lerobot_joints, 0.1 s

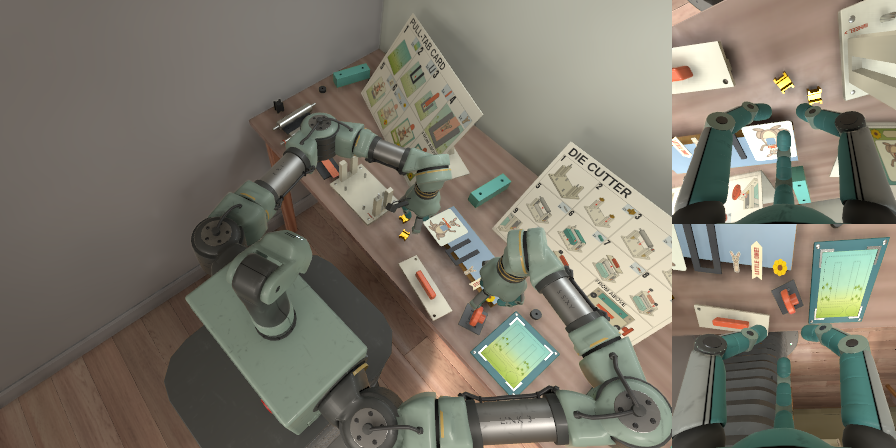R joints 110 45 -104 116 -109 102 -15, 437 -207 185, 0 0 -100, -61 -79 0, 45, tips 0 -31 146, 27 15 147, -26 15 147. L joints 85 20 -87 91 -132 112 130, 519 66 86, 0 1 -100, -12 99 1, 33, tips 0 25 146, 21 -13 146, -21 -12 146. Torso joints 328. Base. Camera -32 -221 1110, 32 37 -87, 74 -68 -1
{"right_j1.pos": 110.4, "right_j2.pos": 45.1, "right_j3.pos": -103.6, "right_j4.pos": 116.1, "right_j5.pos": -108.5, "right_j6.pos": 101.9, "right_j7.pos": -15.2, "right_grip.pos": 32, "right_thumb_x.pos": 0.0, "right_thumb_y.pos": -30.8, "right_thumb_z.pos": 146.4, "right_index_x.pos": 26.8, "right_index_y.pos": 15.5, "right_index_z.pos": 146.7, "right_middle_x.pos": -26.4, "right_middle_y.pos": 15.0, "right_middle_z.pos": 146.7, "left_j1.pos": 84.6, "left_j2.pos": 20.4, "left_j3.pos": -86.8, "left_j4.pos": 90.8, "left_j5.pos": -132.1, "left_j6.pos": 112.0, "left_j7.pos": 130.3, "left_grip.pos": 23, "left_thumb_x.pos": 0.0, "left_thumb_y.pos": 24.7, "left_thumb_z.pos": 146.4, "left_index_x.pos": 21.1, "left_index_y.pos": -12.7, "left_index_z.pos": 146.1, "left_middle_x.pos": -21.3, "left_middle_y.pos": -12.4, "left_middle_z.pos": 146.2, "t1.pos": 328.0, "forward.pos": 0.0, "left.pos": 0.0, "turn_left.pos": 0.0}

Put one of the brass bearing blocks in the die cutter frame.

{"right_j1.pos": 110.4, "right_j2.pos": 45.1, "right_j3.pos": -103.6, "right_j4.pos": 116.1, "right_j5.pos": -108.5, "right_j6.pos": 101.9, "right_j7.pos": -15.2, "right_grip.pos": 32, "right_thumb_x.pos": 0.0, "right_thumb_y.pos": -30.7, "right_thumb_z.pos": 146.7, "right_index_x.pos": 26.8, "right_index_y.pos": 15.1, "right_index_z.pos": 146.8, "right_middle_x.pos": -26.8, "right_middle_y.pos": 15.1, "right_middle_z.pos": 146.8, "left_j1.pos": 83.5, "left_j2.pos": 20.6, "left_j3.pos": -85.9, "left_j4.pos": 94.0, "left_j5.pos": -133.1, "left_j6.pos": 113.3, "left_j7.pos": 136.6, "left_grip.pos": 24, "left_thumb_x.pos": 0.0, "left_thumb_y.pos": 24.8, "left_thumb_z.pos": 146.4, "left_index_x.pos": 21.4, "left_index_y.pos": -12.6, "left_index_z.pos": 146.0, "left_middle_x.pos": -21.5, "left_middle_y.pos": -12.4, "left_middle_z.pos": 146.1, "t1.pos": 328.0, "forward.pos": 0.0, "left.pos": 0.0, "turn_left.pos": 0.0}
